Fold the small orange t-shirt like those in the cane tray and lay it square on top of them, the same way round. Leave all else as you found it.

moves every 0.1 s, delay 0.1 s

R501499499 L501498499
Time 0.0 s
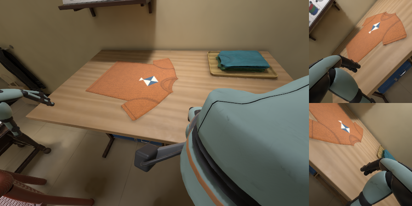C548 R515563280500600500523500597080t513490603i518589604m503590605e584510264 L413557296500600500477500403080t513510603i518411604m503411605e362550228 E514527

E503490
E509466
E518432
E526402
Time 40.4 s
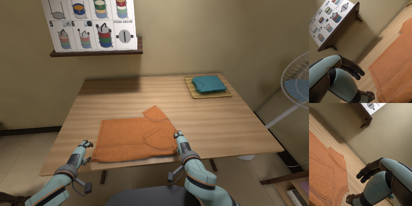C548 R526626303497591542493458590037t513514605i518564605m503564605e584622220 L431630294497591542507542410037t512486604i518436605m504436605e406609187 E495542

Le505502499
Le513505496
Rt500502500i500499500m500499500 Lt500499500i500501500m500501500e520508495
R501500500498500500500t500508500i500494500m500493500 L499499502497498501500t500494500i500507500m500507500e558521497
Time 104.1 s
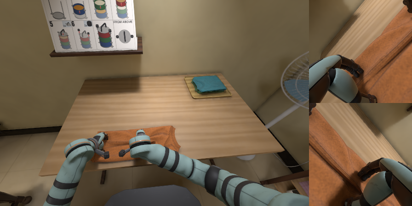C548 R483647314500600500492500600056t512505605i518574605m503572605e554620267 L437647310500600500509500400057t513495605i518426606m504426605e419624219 E495542

R501500503t501487498i500512498m500515499 L501499503t500513498i500488498m500488499
R501500503m500510500 L501499503
R500500503t500501501i500498501m500502501 L500499503t500498500i500502501m499498500
R500500503t500521503i500485503m500491501e502497506 L500498503t500479503i499517503m499509501
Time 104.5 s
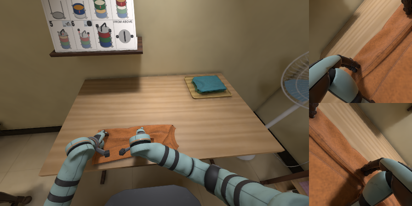C548 R483647315500600500492500600080t513490603i518589604m503587604e554620268 L437647311500600500509500400080t513510603i518411604m504412604e419625220 E495542

R500500503t501538501i499474503m501484500 L500498502t501462501i499527502m500516501
R501500503t502547495i499468500m501481499 L500499502t502456497i499531500m500518501
R501501502t502537493 L500500502t502470495i500520498m500512500
Rt503531486i500472491m500478497 Lt501477491i500522494m500521497
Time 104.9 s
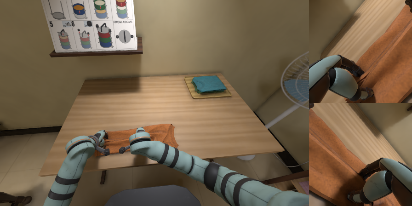C548 R483646317500600500492500600026t514527604i517562607m504570604e554619270 L437647312500600500509500400027t514473604i517439606m504429605e419625221 E495542

R500499500t501512494i500482494m500480498 L500498500t500493496i500514496m500517498
R501494499t499499500i500491497m500487500 L501493499t499502500i500507498m500511499
R501488499t498496502i500496499m500496501 L501488499t499506502i500502500m500503501
R501483499t498496502i500498500m500498501 L501483499t498505502
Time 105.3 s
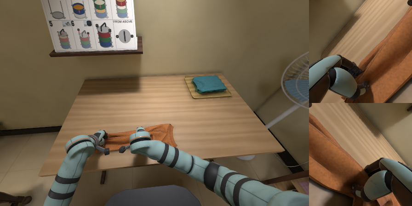C548 R483645317500600500492500600005t515535601i517553604m504553604e554619269 L437645312500600500509500400008t515467601i517448604m504445603e420625221 E495542

R500478499t498496501 L501477499t499505502i500500501
R500474499t499497501 L501473499
R501478499t499498501i500499500 L500478499
R501488499t499498501i500501500 L501489499t499501500
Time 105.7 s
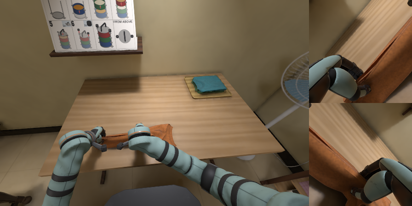C548 R483636317500600500492500600010t513529603i517552604m504552605e551619268 L437636312500600500509500400013t513473604i517448605m504445604e422625225 E495542

Lt499501500
L500498499t499502500
Rt500499500
Lm500500501
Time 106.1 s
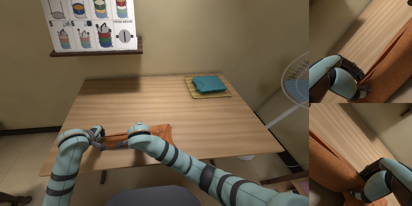C548 R483634317500600500492500600012t513527604i517553605m504552605e549619267 L437634312500600500509500400015t513474604i517448605m504445604e422625226 E495542

Li500499501
Lt500508501i500491501m500494501
Lt500513501i500486501m500488500
Lt500518501i500482500m500484500
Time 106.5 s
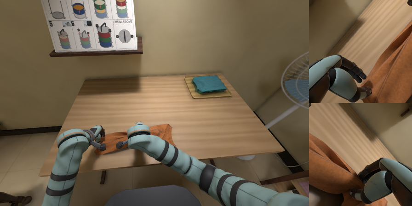C548 R483634317500600500492500600013t513526604i517553605m504552605e549619268 L437634312500600500509500400022t512478604i517443606m504442606e422625226 E495542

Lt500519500i500482500m500482500
Lt500517500i500484500m500484500
hold
Li500495499
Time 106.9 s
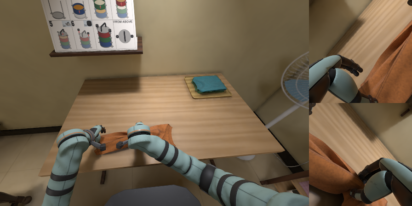C548 R483634317500600500492500600013t513526604i517553605m504552605e549619268 L437634312500600500509500400064t512499605i517422606m504422606e422625226 E495542

hold
Re502499504
R498501499 L499501499
R496503499 L496503499
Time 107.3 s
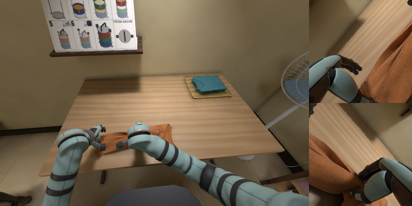C548 R483634317500600500492500600013t513526604i517553605m504552605e550619268 L437634312500600500509500400071t512503605i518419605m504419606e422625226 E495542

R495503499 L495504499
R495503498 L495504499
R495504498 L495503499
R495504499 L495503498
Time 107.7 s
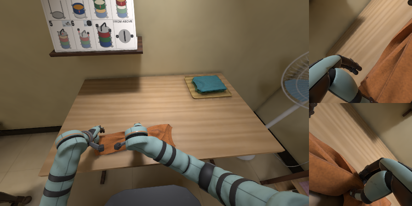C548 R481637316500600500492500600013t513526604i517553605m504552605e549618269 L434637312500600500509500400071t512503605i518419605m504419605e421625224 E495542

R495504499 L495504499
R495504499 L495504499
R495504499 L495504498
R496504498 L495504498
